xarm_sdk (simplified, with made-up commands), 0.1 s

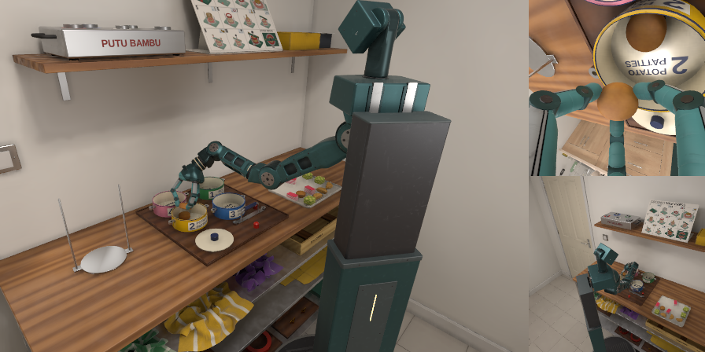R 357 528 109, -42 27 -87, -22 -96 -19, 42, tips 0 -28 152, 26 15 151, -26 15 152. Base. Camera -792 465 760, 89 -19 -42, -19 -98 4
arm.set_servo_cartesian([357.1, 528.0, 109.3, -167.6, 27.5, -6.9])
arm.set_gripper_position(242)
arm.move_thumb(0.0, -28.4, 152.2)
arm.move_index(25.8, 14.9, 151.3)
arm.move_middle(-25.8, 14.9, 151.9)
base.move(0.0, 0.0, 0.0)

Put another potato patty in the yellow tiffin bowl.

arm.set_servo_cartesian([357.1, 528.2, 99.2, -167.6, 27.5, -6.9])
arm.set_gripper_position(156)
arm.move_thumb(0.0, -26.2, 151.3)
arm.move_index(23.1, 12.1, 150.0)
arm.move_middle(-23.3, 13.6, 151.0)
